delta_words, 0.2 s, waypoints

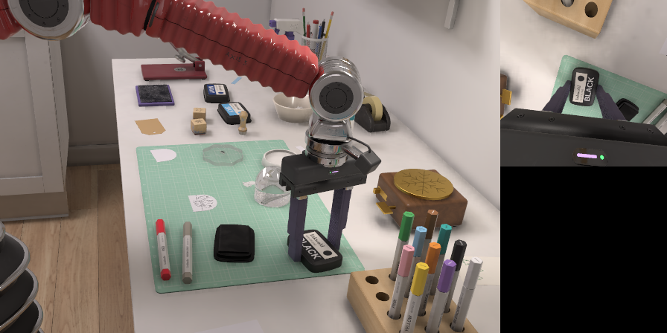R 136 562 784, 0 100 -1, -90 0 -43, 62. Camera 577, 3 47 88, 100 -6 0

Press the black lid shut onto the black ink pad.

R up 1 close 11
